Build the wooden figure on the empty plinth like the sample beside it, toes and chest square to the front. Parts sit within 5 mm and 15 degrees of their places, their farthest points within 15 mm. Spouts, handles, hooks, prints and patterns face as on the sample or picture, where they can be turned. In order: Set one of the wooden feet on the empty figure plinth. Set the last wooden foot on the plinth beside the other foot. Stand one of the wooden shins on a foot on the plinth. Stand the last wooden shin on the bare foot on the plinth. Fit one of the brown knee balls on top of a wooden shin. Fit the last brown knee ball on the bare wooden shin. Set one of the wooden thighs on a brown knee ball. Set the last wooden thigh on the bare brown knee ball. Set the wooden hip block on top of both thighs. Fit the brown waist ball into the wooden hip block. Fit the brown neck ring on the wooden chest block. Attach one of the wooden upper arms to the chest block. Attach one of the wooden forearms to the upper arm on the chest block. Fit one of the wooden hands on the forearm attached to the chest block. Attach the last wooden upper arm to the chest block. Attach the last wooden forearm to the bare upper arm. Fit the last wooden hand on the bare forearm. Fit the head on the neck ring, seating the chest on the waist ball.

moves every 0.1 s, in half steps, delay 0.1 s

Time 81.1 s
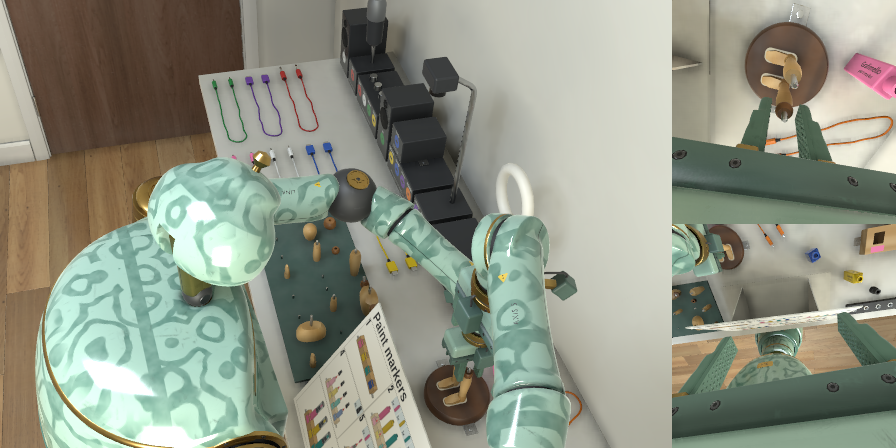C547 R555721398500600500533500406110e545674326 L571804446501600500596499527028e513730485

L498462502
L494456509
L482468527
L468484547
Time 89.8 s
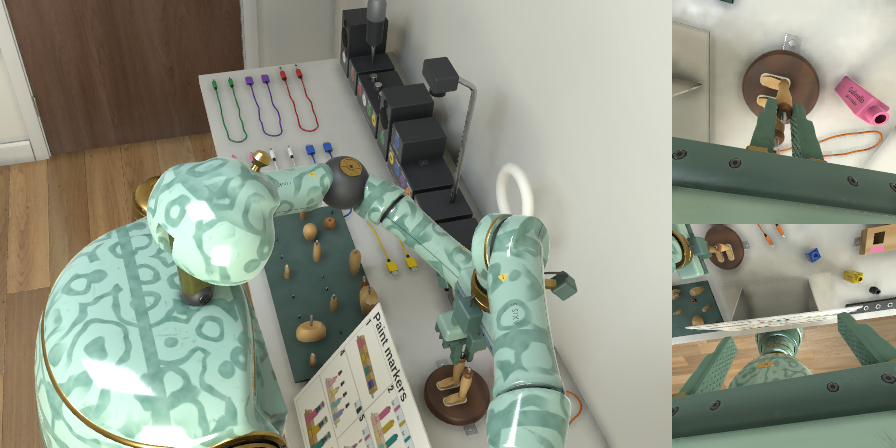C547 R555721398500600500533500406110e545674326 L568805455501600501596499527021e509730492

hold
hold
L500496500
L500486500
L498474500
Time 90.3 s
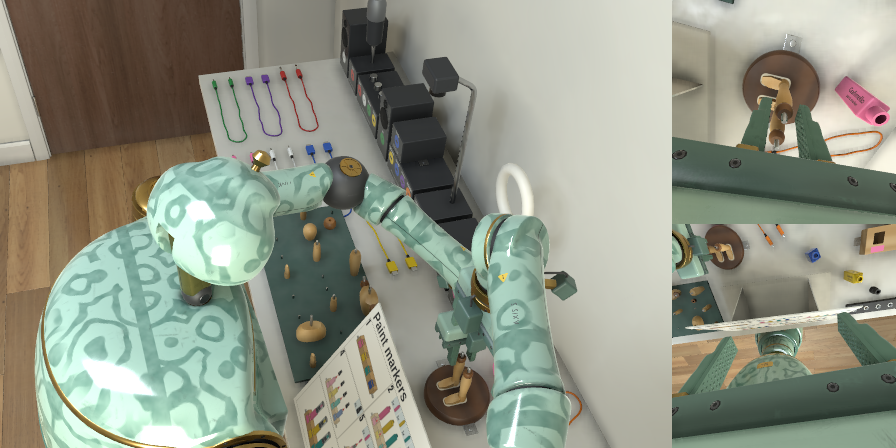C547 R555721398500600500533500406110e545674326 L569804455501600501596499527028e509729492

L495462505
L489454514500500500508
L477468532e482470537
L466488548
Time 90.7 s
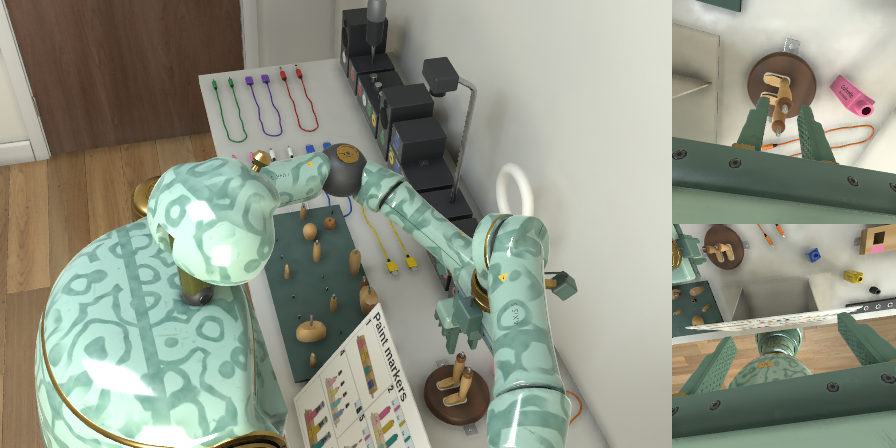C547 R555721397500600500533500406110e545674326 L566796458501600501596498527036e507724497

L454500568
L443502583
L438504590
L436504589500500502500
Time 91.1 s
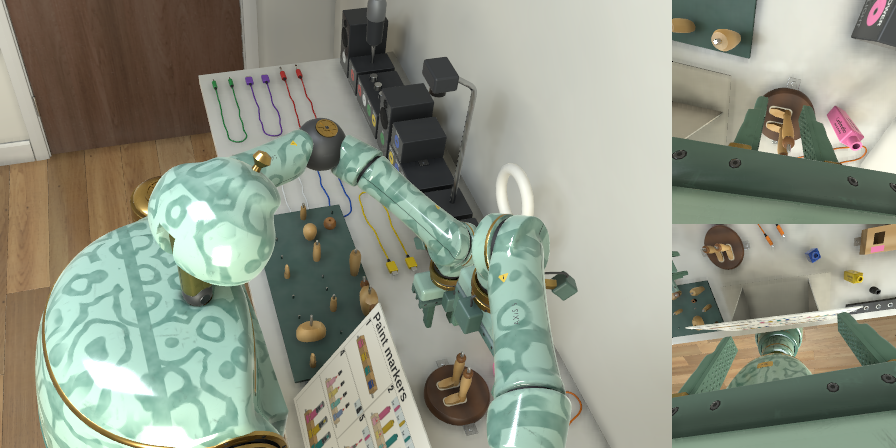C547 R555721398500600500533500406110e545674326 L555797475502600501596498527036e495723512

L438506590
L438506590
L437504592
L437504592
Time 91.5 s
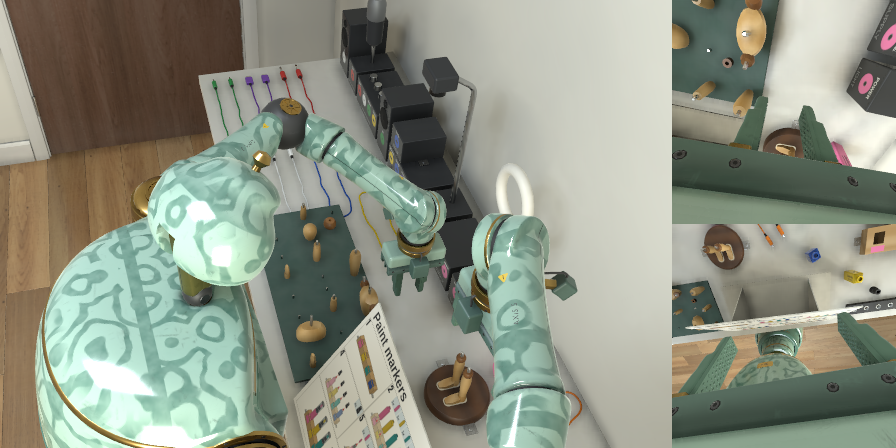C547 R555721398500600500533500406110e545674326 L541798495501600500596499527036e478723525

L436506589
L438506590
L440504588
L443506583e433492517
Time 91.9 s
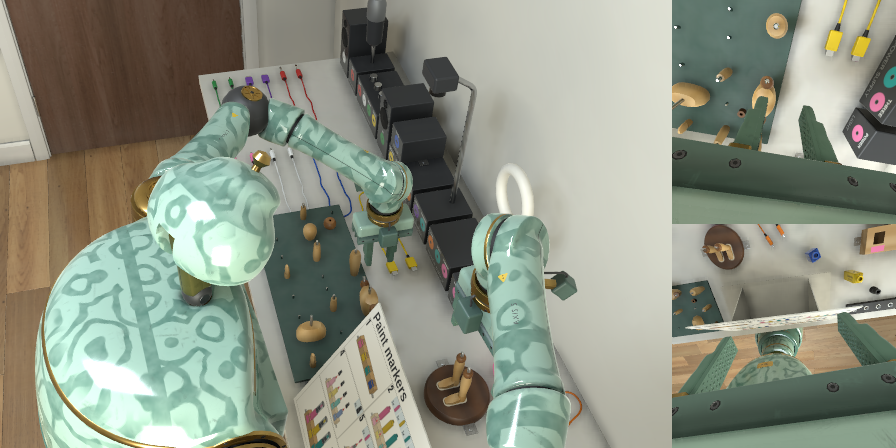C547 R555721398500600500533500406110e545674326 L528799514501600500596499527036e461723532

L452514568
L466522548
L483526525
L494524509
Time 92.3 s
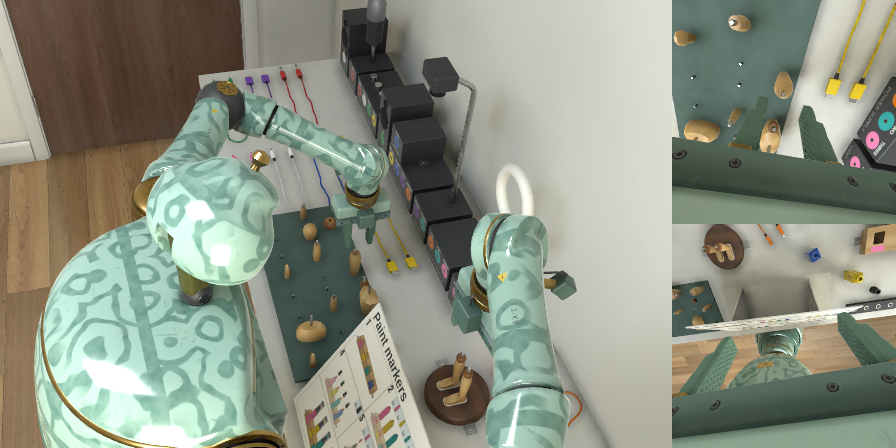C547 R555721398500600500533500406110e545674326 L520804525501600500596499527036e453724533

L498514500
hold
hold
L500498500
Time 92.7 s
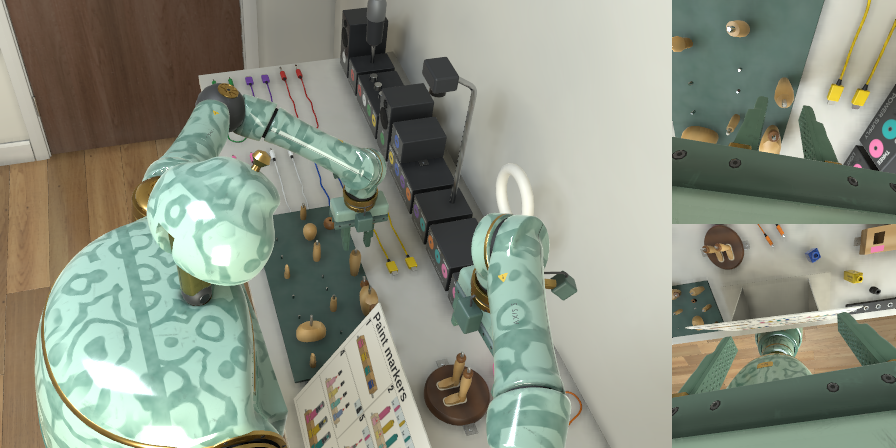C547 R555721398500600500533500406110e545674326 L520805526501600501596499527036e453724533

hold
hold
hold
L500498498
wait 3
L500508500
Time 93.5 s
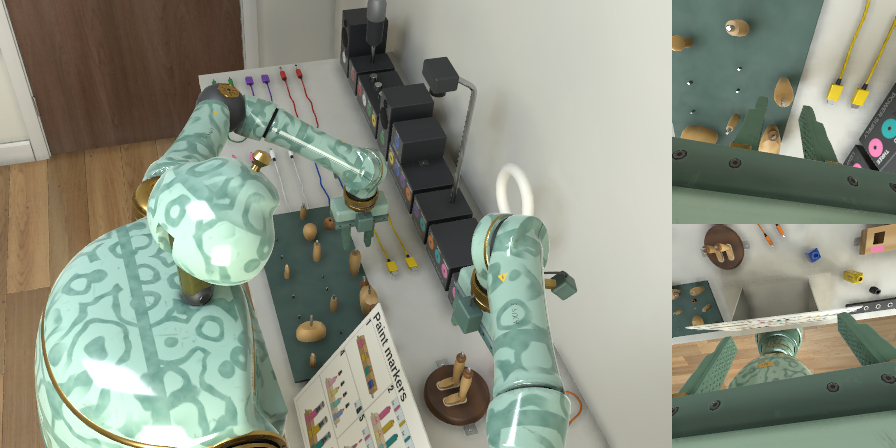C547 R555721398500600500533500406110e545674326 L520805525501600501596499527036e453724533

L500518500
L498536498
L498548498
L500546498
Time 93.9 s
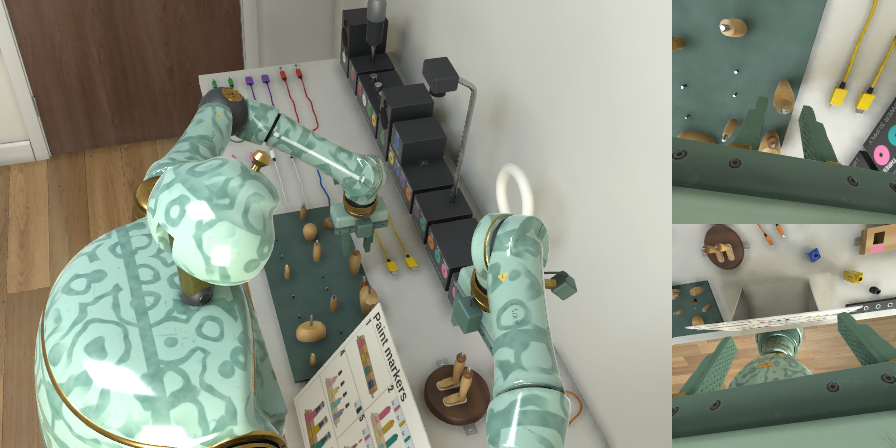C547 R555721398500600500533500406110e545674326 L520813525500600501596500527036e455727532

L500538500
L498528500
L500518500
L500508500
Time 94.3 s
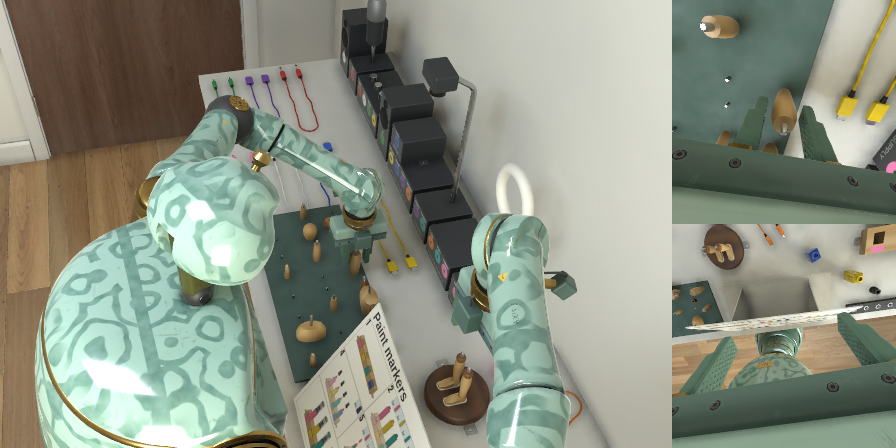C547 R555721398500600500533500406110e545674326 L520819525500600501596499527036e457730532

L500502500
hold
L498498500500500500465
hold
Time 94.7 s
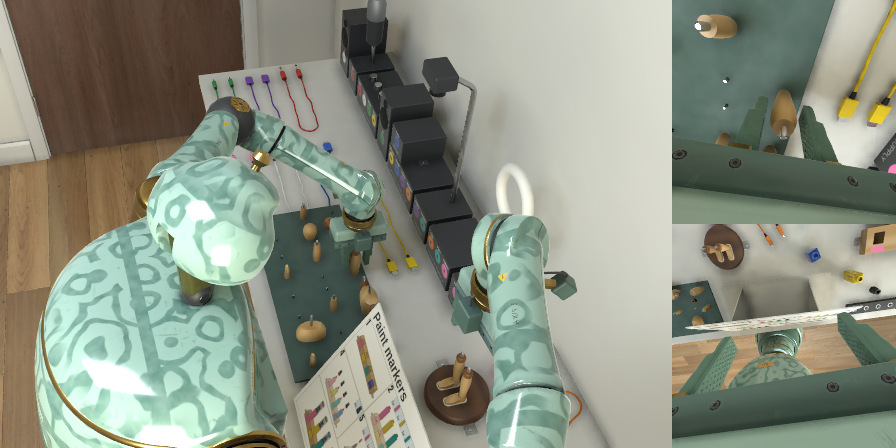C547 R555721398500600500533500406110e545674326 L520820525500600501596499527024e457730531

hold
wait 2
L500488500
L500476498
L506456489
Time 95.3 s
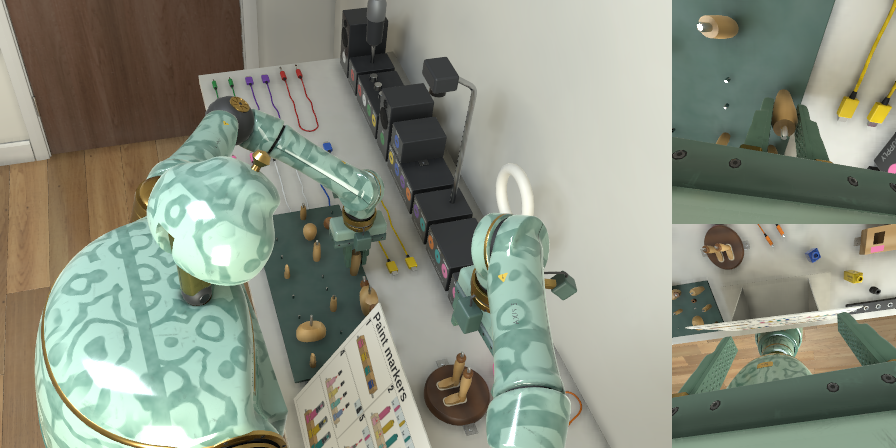C547 R555721398500600500533500406110e545674326 L520818525500600501596499527024e456729532

L515438476
L527430456
L539434438e538472495
L547444426
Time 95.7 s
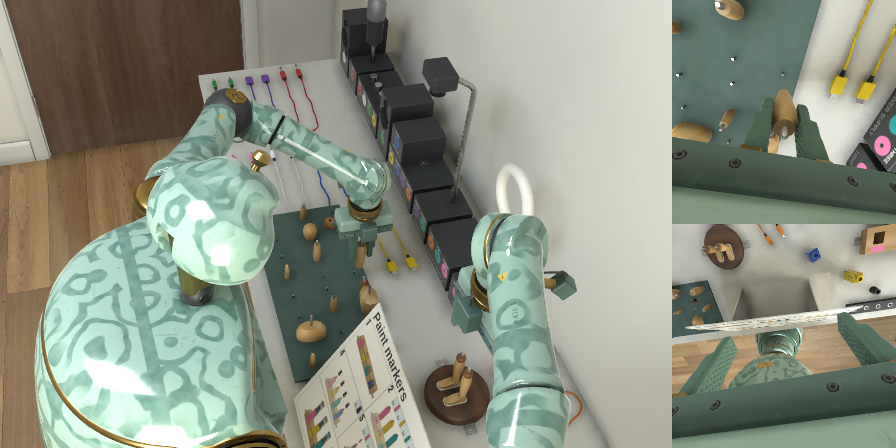C547 R555721398500600500533500406110e545674326 L525805518501600501596499527024e460724532

L550454420
L553464415
L554472413
L554474411
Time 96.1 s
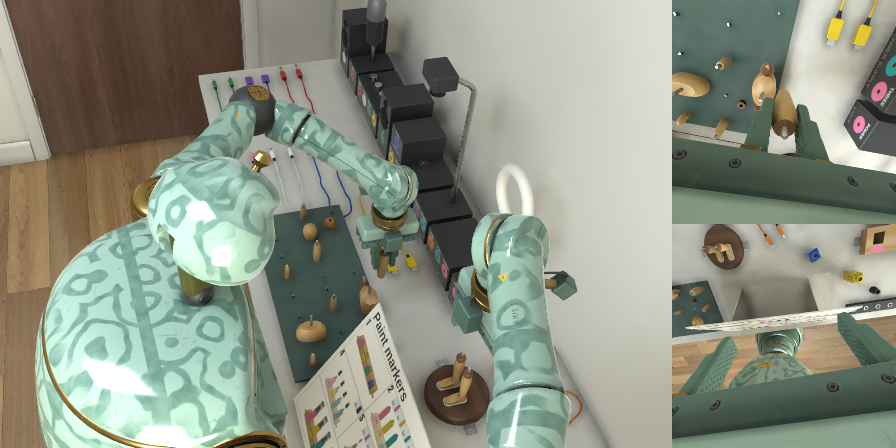C547 R555721398500600500533500406110e545674326 L536796501500600501596499527024e474721527

L556474413
L556474411
L556476413
L554476413e570482443
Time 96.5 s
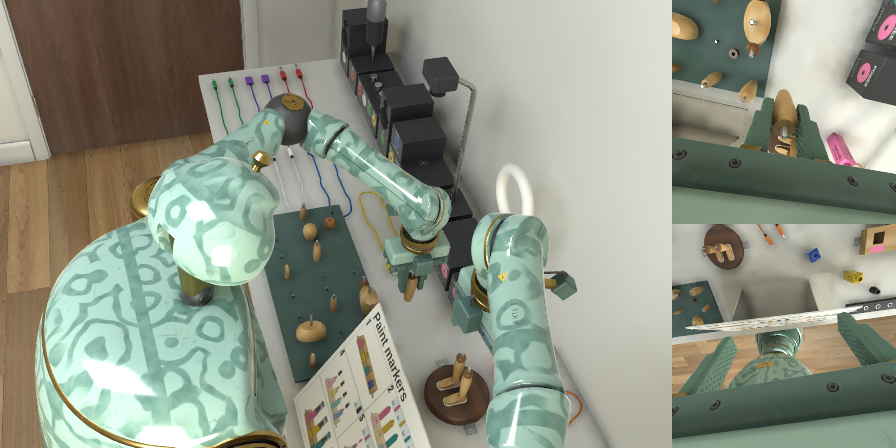C547 R555721398500600500533500406110e545674326 L548791482500600501596500527024e490719517

L554474413
L556474413
L556476413
L553476417
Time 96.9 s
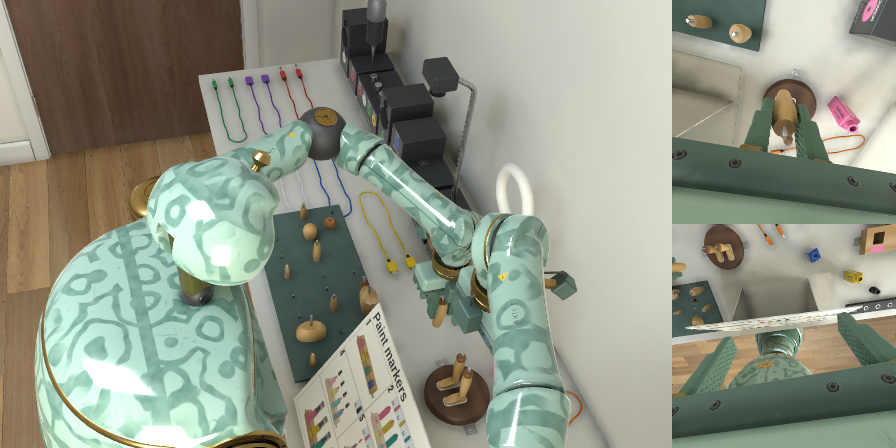C547 R555721398500600500533500406110e545674326 L560786463500600500596500527024e504716502

L548478422
L536492440
L525508458
L512518478
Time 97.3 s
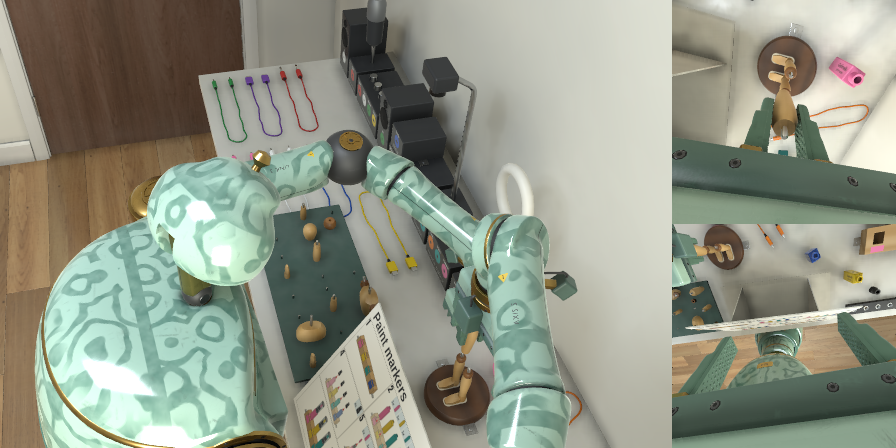C547 R555721397500600500533500406110e545674326 L570783448500600500596500527024e512717488

L505520493500500498500
L500514500
hold
hold
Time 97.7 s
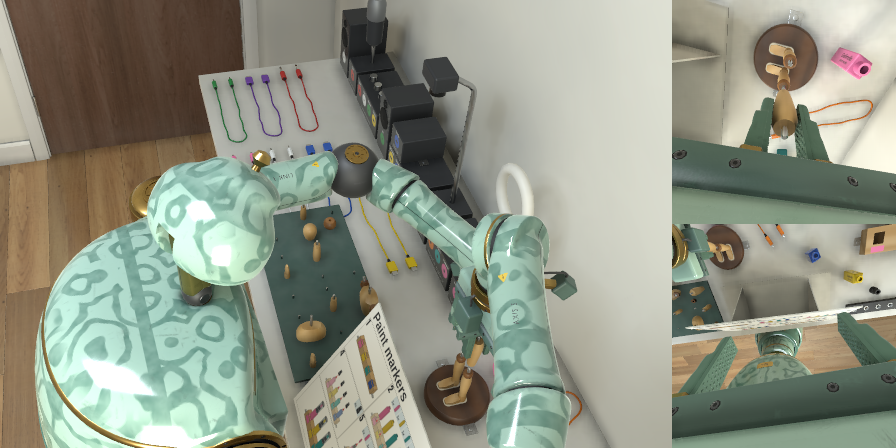C547 R555721398500600500533500406110e545674326 L571786446501600501596499527024e513718487

hold
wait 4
L498508500502500500500
L500518500504500501500
L500520500504500501500
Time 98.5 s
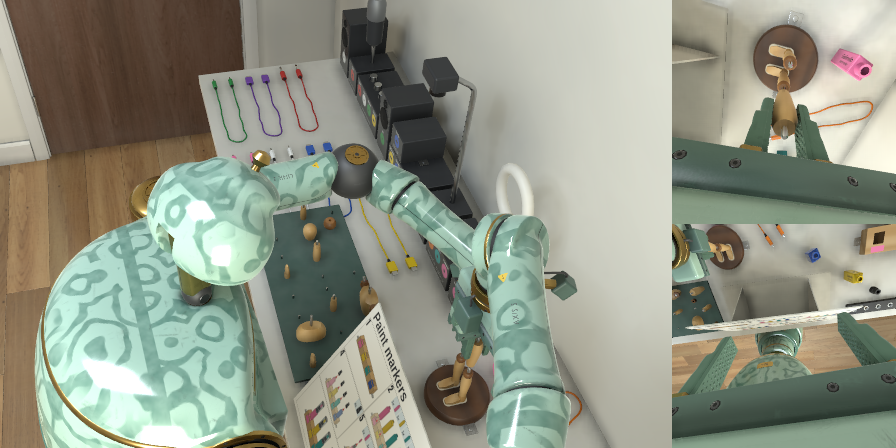C547 R555721398500600500533500406110e545674326 L571788446501600502596499527024e513719486

L498518500
L498518500
L500518500
L500520500
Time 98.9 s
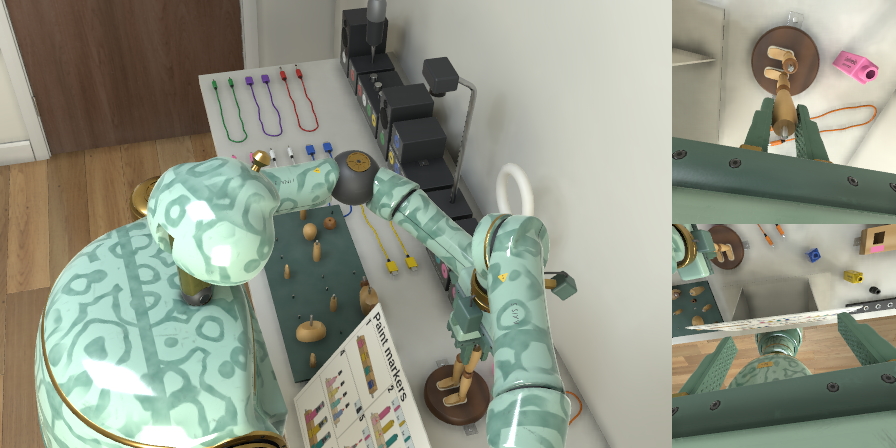C547 R555720398500600500533500406110e545674326 L571792446500600503596499527024e513722485

L498524500
hold
hold
L498506502
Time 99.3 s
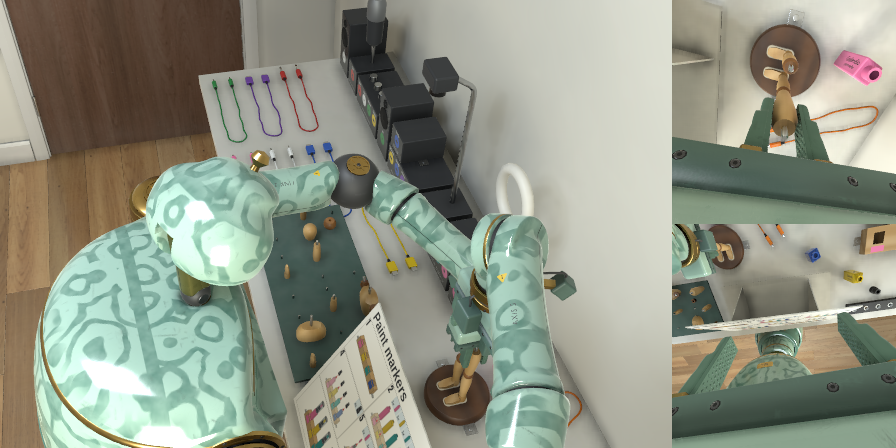C547 R555720397500600500533500406110e545674326 L571793446501600503596498527024e513723485

L498500502500500500510
L498498502
hold
hold
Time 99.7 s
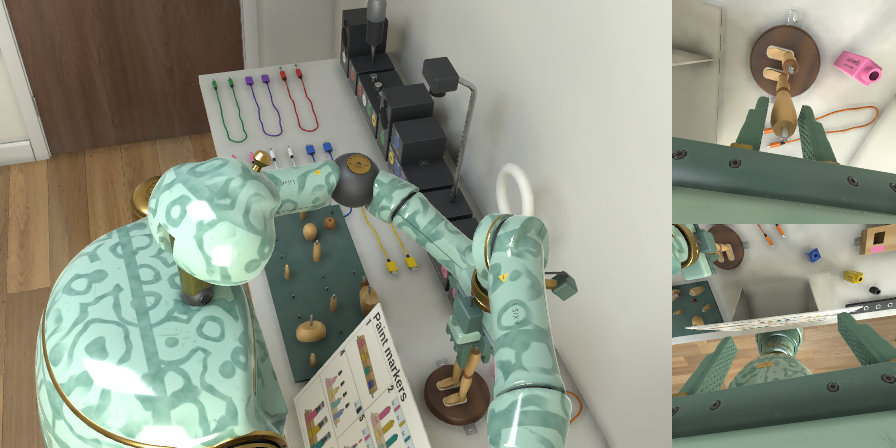C547 R555721398500600500533500406110e545674326 L571793446501600503596498527034e513723486

L500496500
L500488500
L500474500
L498454500
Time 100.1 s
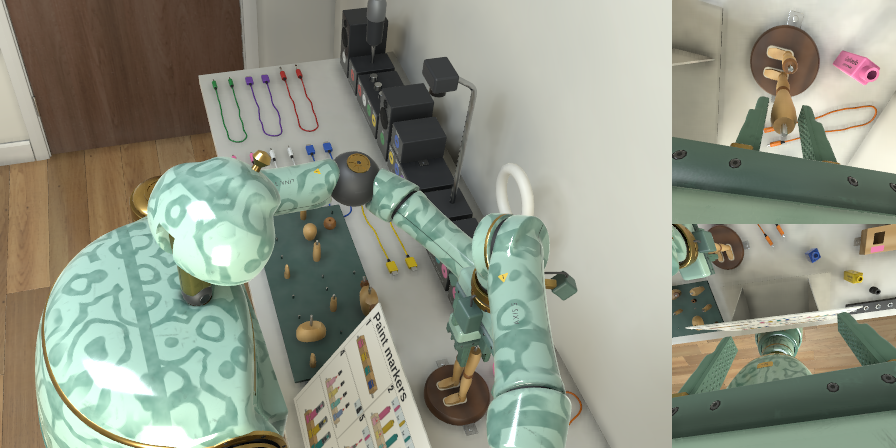C547 R555721398500600500533500406110e545674326 L571791446501600503596498527034e513721486

L496436499
L491438504e496456511
L481454513
L462478529
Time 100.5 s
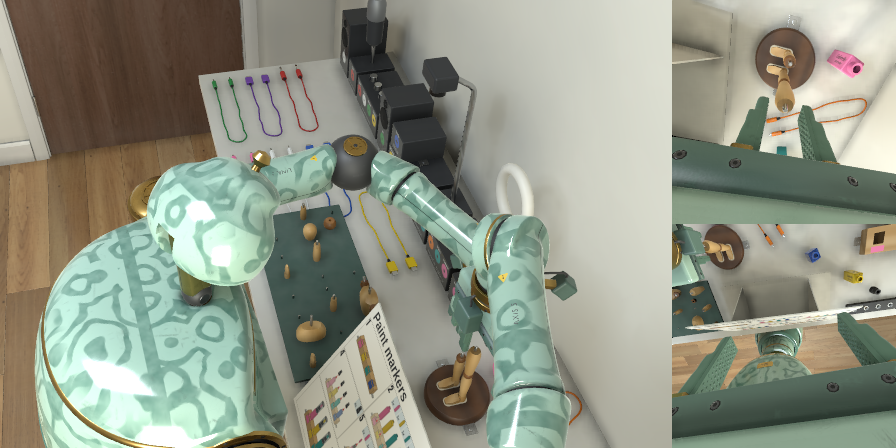C547 R555721397500600500533500406110e545674326 L569779447501600503596498527034e512713489

L442496546500500502500
L428508557
L418512563498500502500
L414512567
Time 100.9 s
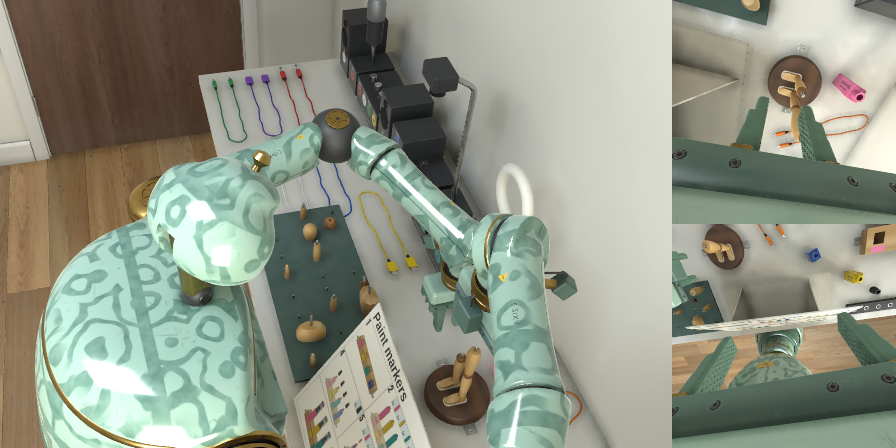C547 R555721398500600500533500406110e545674326 L555780459501600502596498527034e502711505

L414512567
L421512562
L430516554498500502500
L450530537
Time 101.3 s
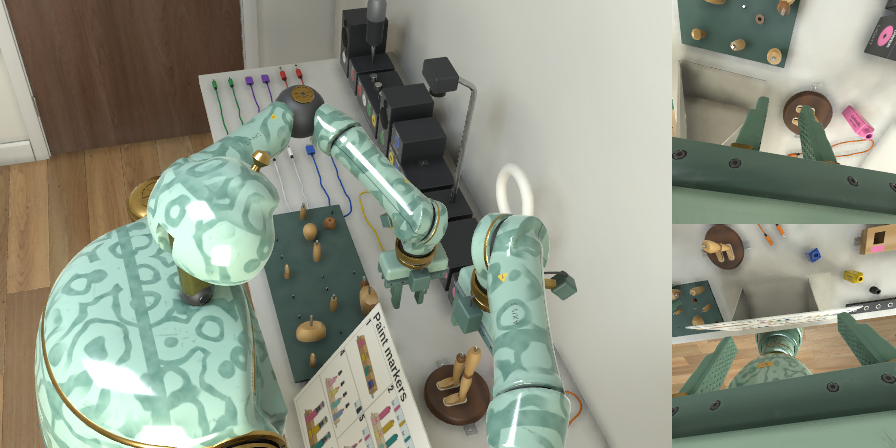C547 R555721398500600500533500406110e545674326 L538782472501600501596499527034e486713520

L471544521
L488558510
L495564503
L498566500
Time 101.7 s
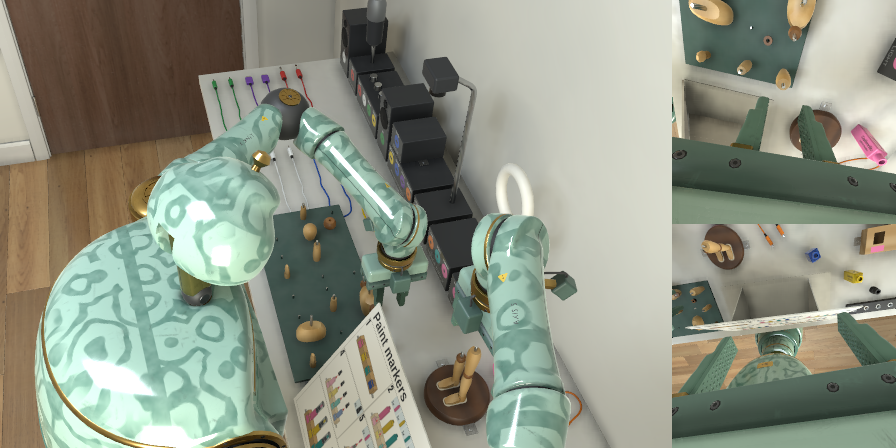C547 R555721398500600500533500406110e545674326 L534794475500600500596500527034e483720522

L498562498
L498546498
L500530500
L500514500
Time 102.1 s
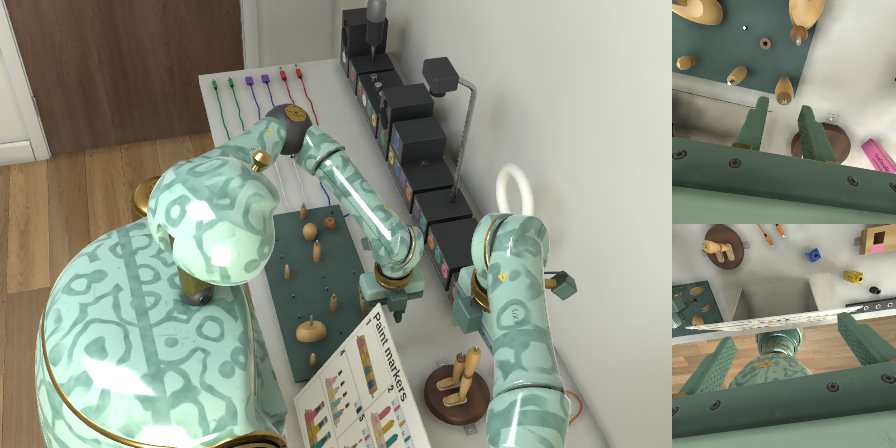C547 R555721398500600500533500406110e545674326 L534805475500600501596500527034e484726521

hold
hold
hold
L500508498
L500518498
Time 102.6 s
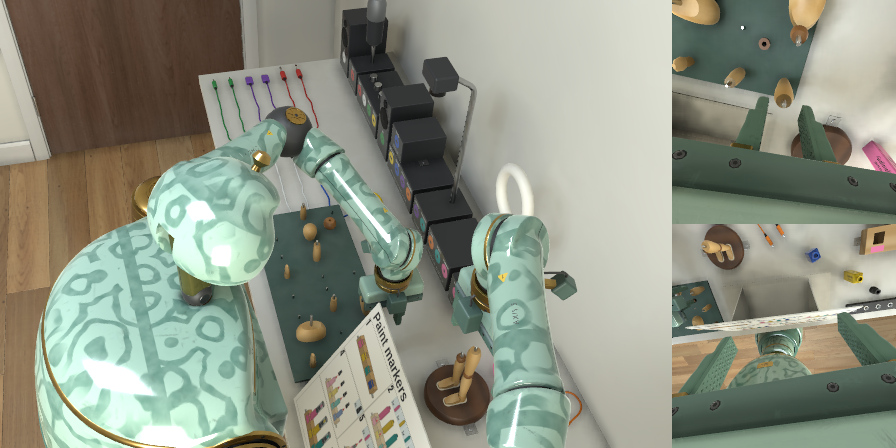C547 R555721398500600500533500406110e545674326 L534806475500600501596499527034e484727520

L498534498
L498548498
L498548500
L500538500e505516493
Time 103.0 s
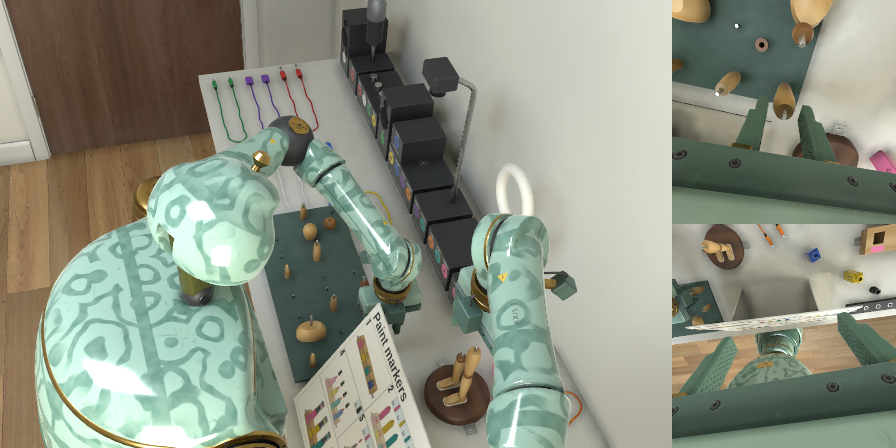C547 R555721398500600500533500406110e545674326 L534815475500600501596500527034e485732519

L500528500
L500520500
L498510500
hold
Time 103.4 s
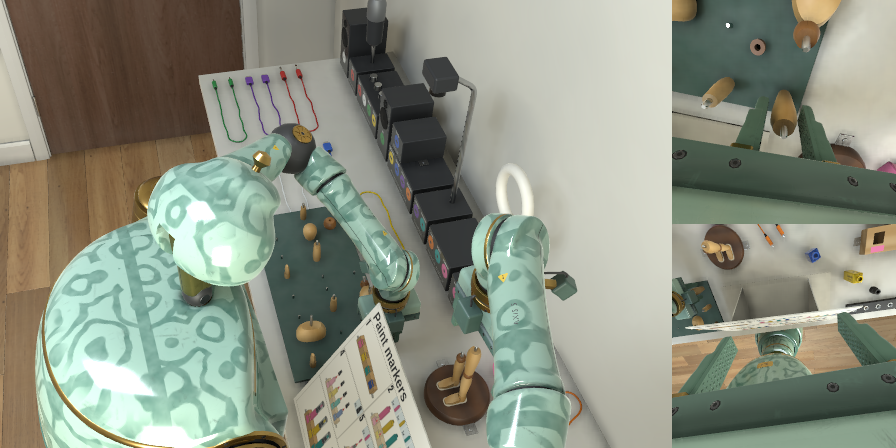C547 R555721398500600500533500406110e545674326 L534820475500600501596500527034e486734518

hold
L500498500500500500466
hold
hold
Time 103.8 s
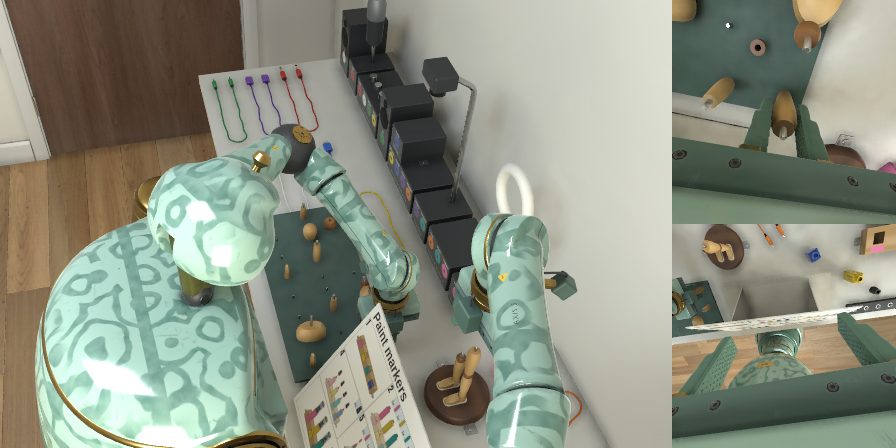C547 R555721398500600500533500406110e545674326 L534820475500600501596500527024e486734518

hold
L498498500
L498488500
L500474500
L500452500
L500432500
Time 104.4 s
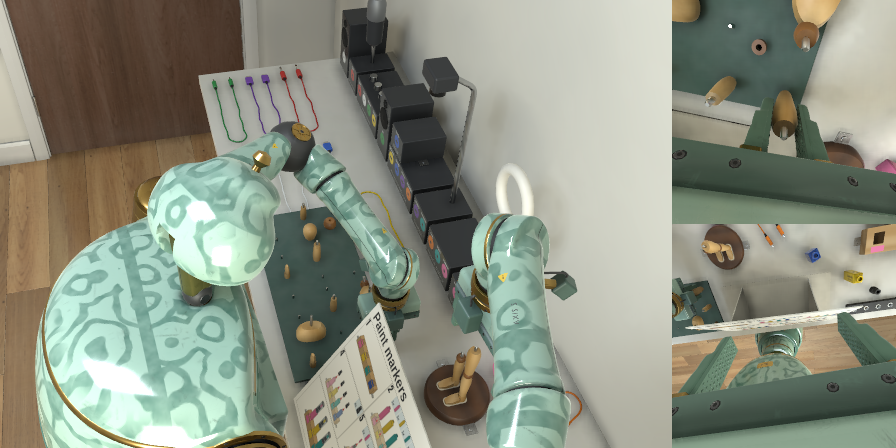C547 R555721398500600500533500406110e545674326 L534816475500600501596499527024e485731519

L498422500
L498420500
L500420500
L502418500
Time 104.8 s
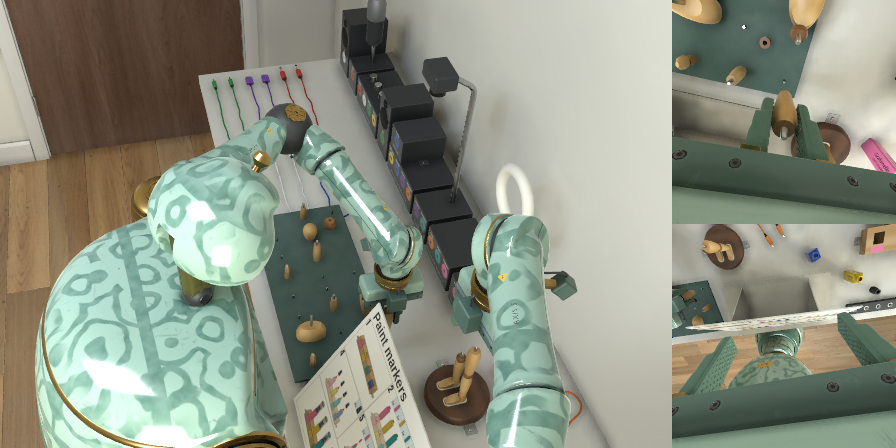C547 R555721398500600500533500406110e545674326 L534799475501600501596499527024e484721522

L505424497
L514434493
L537456479
L562476465
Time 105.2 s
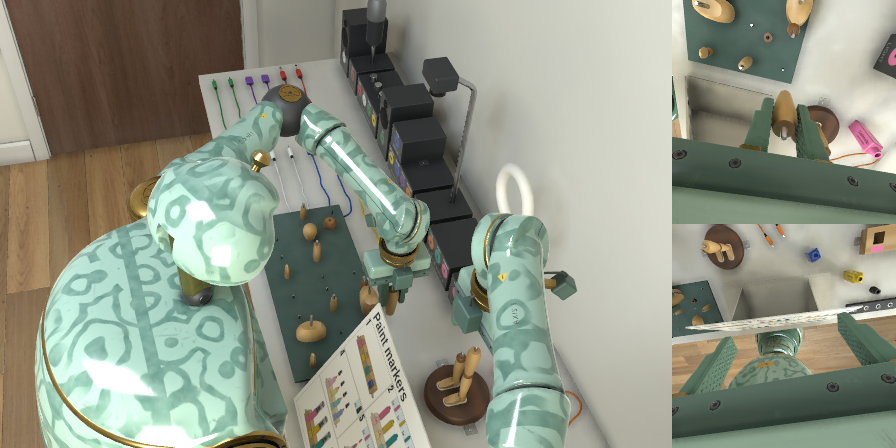C547 R555720398500600500533500406110e545674326 L537784473501600500596499527024e486713520

L581488453
L590492446500500498500
L592494445
L588496448
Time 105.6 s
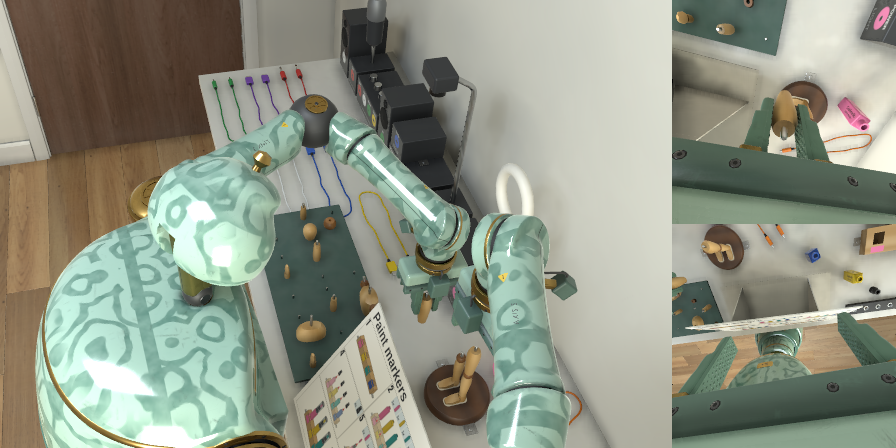C547 R555721398500600500533500406110e545674326 L554782463500600500596500527024e501714506

L571506459
L551516471
L527524485
L509524494
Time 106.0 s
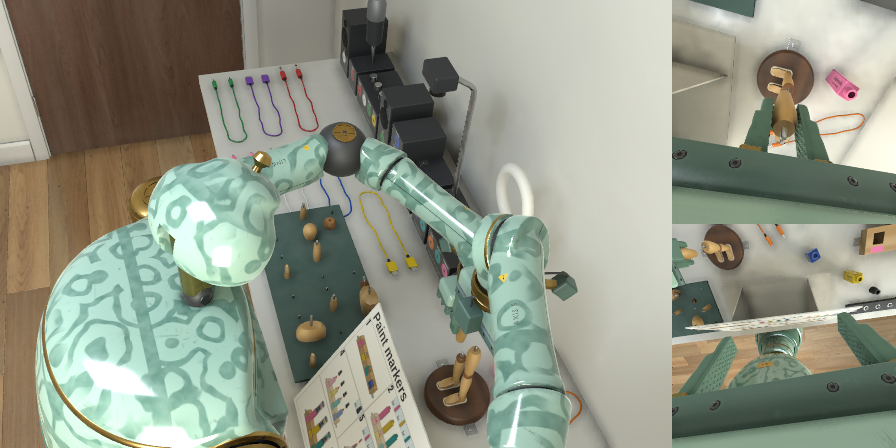C547 R555721398500600500533500406110e545674326 L568783455500600500596500527024e509717495

L500516498
hold
hold
hold
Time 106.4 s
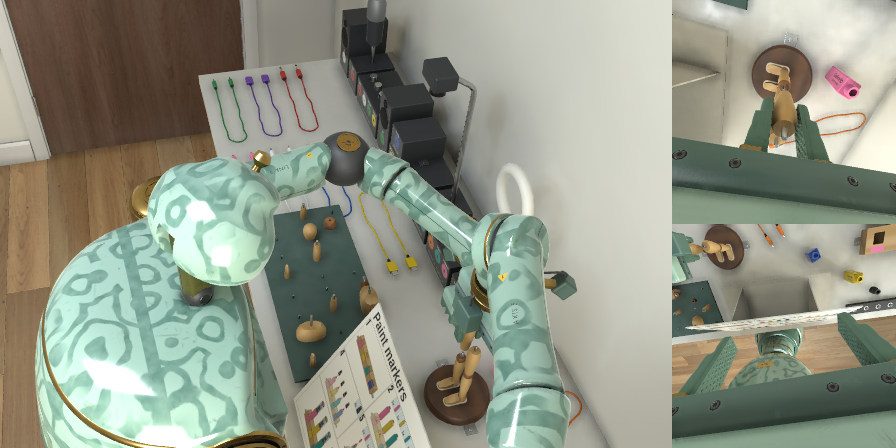C547 R555721398500600500533500406110e545674326 L568786455501600501596499527024e509718494

L498510502502500502500
L498518502501500504500
L500520500
L500518498
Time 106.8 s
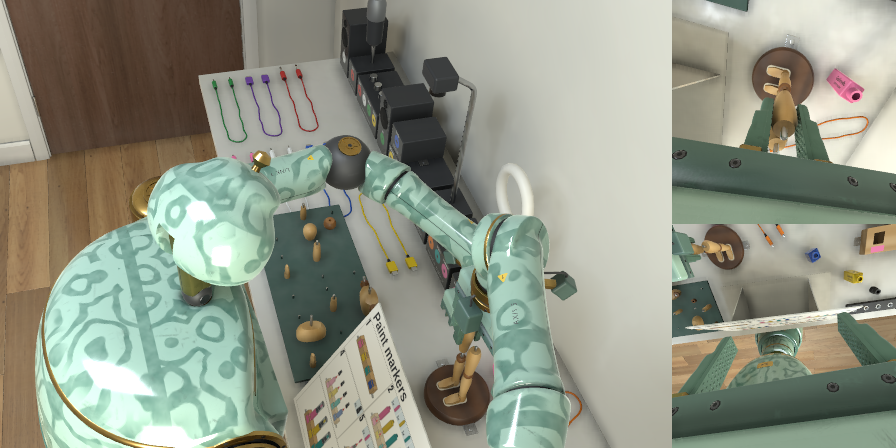C547 R555721398500600500533500406110e545674326 L568790455499600501596501527024e510720493

L500518500
L498518500
L498522500
L498524500
